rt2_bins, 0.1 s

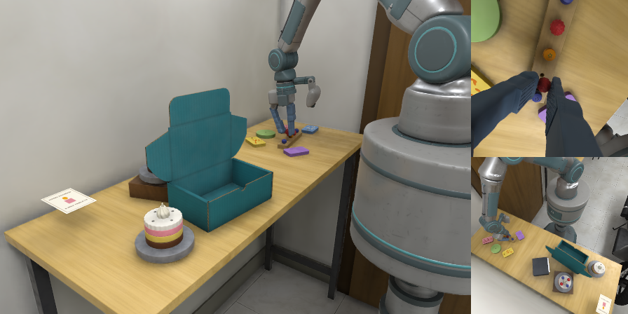R 550 -135 52, -15 -6 -99, -91 -38 16, 17. Camera -242 799 434, 70 -61 -37, -65 -76 1

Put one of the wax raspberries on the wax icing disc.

0 125 132 137 128 128 127 209
